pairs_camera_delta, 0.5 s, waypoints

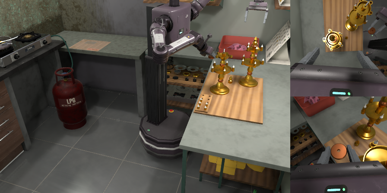R 479 -296 1934, 62 33 71, 59 39 -70, 47. L 745 -514 1827, -13 97 21, -89 -21 41, 110. Base. Camera 1763, -4 -86 -51

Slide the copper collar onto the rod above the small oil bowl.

R: position x=+2 y=-57 z=-108 rotation rx=+0.3 ry=+1.7 rz=+0.9 grip=-10 | L: position x=+0 y=+0 z=+0 rotation rx=+0.0 ry=+0.0 rz=+0.0
